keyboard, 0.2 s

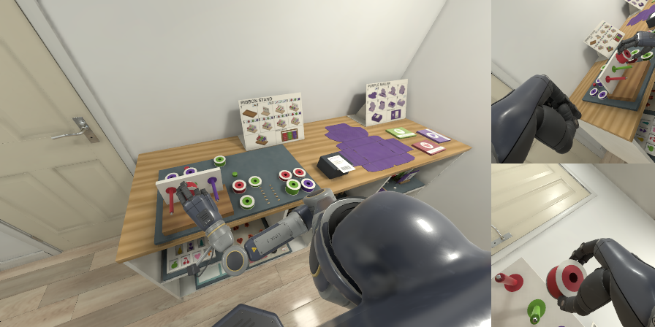R -178 431 322, -45 29 84, -41 -91 9, 56, tips 15 12 124, 24 83 125, 6 83 125, -10 43 56, -22 41 51. L -507 285 72, 16 91 39, -34 42 -84, 0, tips 21 -44 80, 18 -47 124, 6 -44 74, -10 -40 66, -22 -39 60. Base. Head -33 42. Camera 633, 0 67 74, 100 0 0

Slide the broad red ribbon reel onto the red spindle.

R> a13 f25 s37 i8 e2 l1 x14
